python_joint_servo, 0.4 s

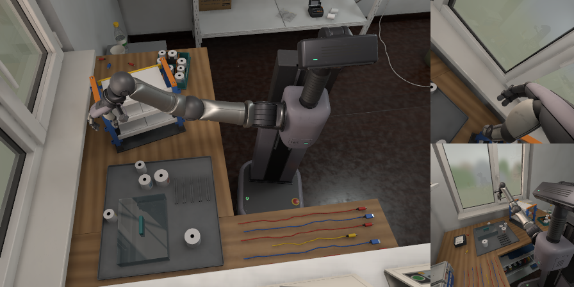R joints 144 78 103 50 -157 -108 18, 244 -693 407, 0 0 -100, 14 -99 0, 47, tips 13 9 105, 20 69 106, 5 69 105, -8 34 55. Torso joints 703. Base. Camera 804 -291 1207, -54 -4 -84, -7 100 0
arm.servo_j([2.511, 1.370, 1.797, 0.867, -2.746, -1.885, 0.310])
arm.gripper.move(0.047)
arm.move_thumb(0.013, 0.009, 0.105)
arm.move_index(0.020, 0.069, 0.106)
arm.move_middle(0.005, 0.069, 0.105)
arm.move_ring(-0.008, 0.034, 0.055)
torso.move(0.703)
base.move(0.000, 0.000, 0.000)

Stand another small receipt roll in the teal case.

arm.servo_j([2.511, 1.370, 1.797, 0.866, -2.746, -1.883, 0.310])
arm.move_thumb(0.012, 0.009, 0.105)
base.move(0.004, -0.003, 0.027)
